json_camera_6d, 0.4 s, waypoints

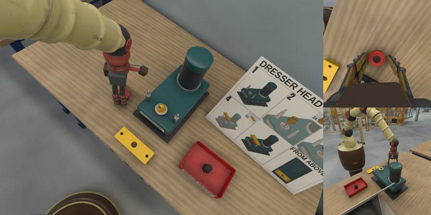R -158 -58 709, -13 43 90, 5 -90 44, 69. Camera 1514, 13 -43 -89
{"arm": {"position": [-0.158, -0.058, 0.709], "rotation": [-0.990, -0.101, -0.096, 0.050, -0.899, 0.435], "gripper": 0.069}}

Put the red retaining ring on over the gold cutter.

{"arm": {"position": [-0.158, -0.057, 0.710], "rotation": [-0.990, -0.101, -0.096, 0.050, -0.900, 0.433], "gripper": 0.044}}
